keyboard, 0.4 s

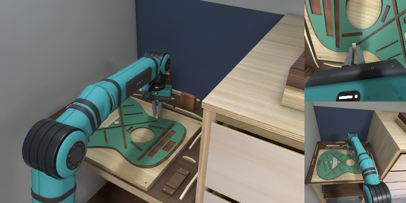R 9 773 1071, 1 100 1, -98 0 20, 9. Camera 822, -1 56 83, 100 2 0

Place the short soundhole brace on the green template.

> a80 f10 s33 e17 x8
